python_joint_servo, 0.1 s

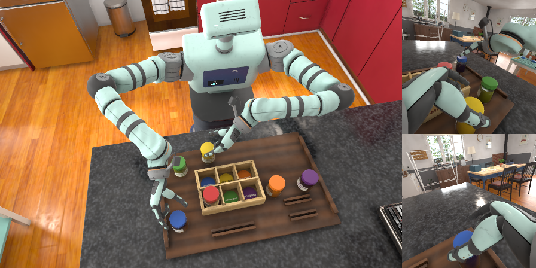R joints 123 77 -105 100 -141 48 -53, 704 -236 117, 55 56 -62, 71 -70 0, 48, tips 13 -2 105, 13 80 106, 5 37 62. L joints 103 50 -68 117 -133 47 -79, 479 -110 117, -21 -79 -57, -97 26 0, 48, tips 13 2 105, 13 -81 105, 5 -36 63. Torso joints 143. Base. Camera 928 -144 856, -56 1 -83, 10 99 -5
right.servo_j([2.142, 1.336, -1.841, 1.740, -2.454, 0.835, -0.928])
right.gripper.move(0.048)
right.move_thumb(0.013, -0.002, 0.105)
right.move_index(0.013, 0.080, 0.106)
right.move_middle(0.005, 0.037, 0.062)
left.servo_j([1.799, 0.873, -1.182, 2.040, -2.314, 0.814, -1.387])
left.gripper.move(0.048)
left.move_thumb(0.013, 0.002, 0.105)
left.move_index(0.013, -0.081, 0.105)
left.move_middle(0.005, -0.036, 0.063)
torso.move(0.143)
base.move(0.000, 0.000, 0.000)

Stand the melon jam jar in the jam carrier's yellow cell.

right.move_thumb(0.013, -0.003, 0.105)
left.servo_j([1.777, 0.866, -1.188, 2.042, -2.345, 0.809, -1.377])
left.gripper.move(0.044)
left.move_thumb(0.013, -0.003, 0.105)
left.move_index(0.013, -0.075, 0.105)
left.move_middle(0.005, -0.037, 0.062)
